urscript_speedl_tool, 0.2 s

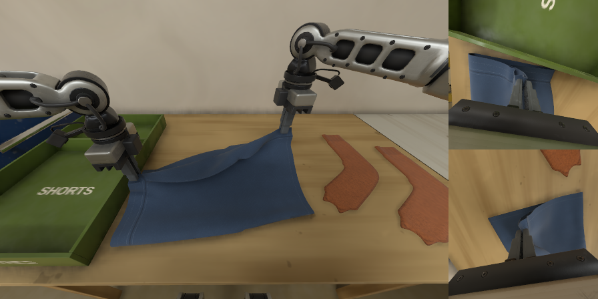R 177 238 378, 0 100 0, 8 0 -100, 3. L -234 299 256, 0 100 0, -8 0 100, 7. Base. Head 0 40. Camera 1182, 0 65 76, 100 0 0

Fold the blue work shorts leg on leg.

speedl(in_tool([-0.003, -0.081, 0.104, -0.02, 0.00, -0.04]), a=5) # right
rq_move(248) # right
speedl(in_tool([0.001, 0.040, 0.048, 0.00, 0.00, 0.00]), a=5) # left
rq_move(243) # left
set_base([0.000, 0.000, 0.00])
set_head([0.00, 0.00])
